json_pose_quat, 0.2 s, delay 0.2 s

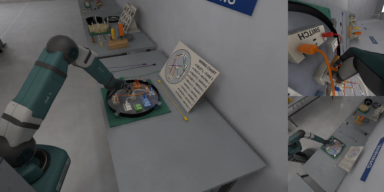R 654 -298 66, 19 -64 -74, 96 29 0, 6, tips 15 32 124, 15 62 125, 6 43 74. Base. Camera -225 -399 766, 76 1 -65, 2 -100 0
{"arm": {"position": [0.654, -0.298, 0.066], "rotation": [0.288, 0.556, 0.750, -0.215], "gripper": 0.006, "thumb": [0.015, 0.032, 0.124], "index": [0.015, 0.062, 0.125], "middle": [0.006, 0.043, 0.074]}, "base": [0.000, 0.000, 0.000]}

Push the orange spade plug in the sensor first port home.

{"arm": {"position": [0.654, -0.299, 0.065], "gripper": 0.005, "thumb": [0.016, 0.035, 0.123], "index": [0.016, 0.058, 0.124], "middle": [0.006, 0.043, 0.075]}}
